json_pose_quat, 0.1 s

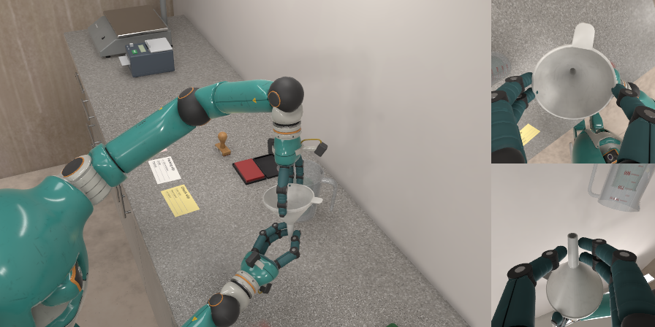R 581 292 1076, 33 92 23, -90 38 -20, 15, tips 0 -17 145, 12 15 147, -12 16 147. L 568 309 1176, 13 -14 -98, 7 -99 15, 104, tips 0 63 146, 12 -58 147, -12 -58 147. Camera 779 -524 1914, -28 74 -61, 93 36 1
{"right": {"position": [0.581, 0.292, 1.076], "rotation": [0.686, -0.408, 0.466, 0.382], "gripper": 0.015, "thumb": [0.000, -0.017, 0.145], "index": [0.012, 0.015, 0.147], "middle": [-0.012, 0.016, 0.147]}, "left": {"position": [0.568, 0.309, 1.176], "rotation": [0.071, 0.995, 0.038, 0.065], "gripper": 0.104, "thumb": [0.000, 0.063, 0.146], "index": [0.012, -0.058, 0.147], "middle": [-0.012, -0.058, 0.147]}}

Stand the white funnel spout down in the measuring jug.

{"right": {"gripper": 0.025, "thumb": [0.000, -0.021, 0.145], "index": [0.012, 0.020, 0.147], "middle": [-0.012, 0.021, 0.147]}, "left": {"gripper": 0.090, "thumb": [0.000, 0.049, 0.148], "index": [0.012, -0.047, 0.148], "middle": [-0.012, -0.046, 0.148]}}
